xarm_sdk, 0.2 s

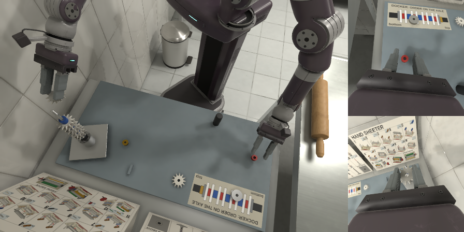R 681 88 362, 66 35 -67, 47 -88 0, 33. L 195 578 67, 67 33 -66, 44 -90 0, 39. Base. Camera 593 533 849, -26 -33 -91, -80 61 1
right.set_servo_cartesian([680.7, 88.4, 362.4, 179.9, -47.9, 28.2])
right.set_gripper_position(301)
left.set_servo_cartesian([195.2, 578.5, 67.4, -179.9, -48.3, 25.8])
left.set_gripper_position(352)
base.move(0.0, 0.0, 0.0)

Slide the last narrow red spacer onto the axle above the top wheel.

right.set_servo_cartesian([702.8, 100.8, 358.5, 179.8, -47.9, 28.3])
right.set_gripper_position(286)
left.set_servo_cartesian([203.3, 580.8, 50.1, -179.8, -48.3, 25.8])
base.move(0.1, 0.0, 0.0)
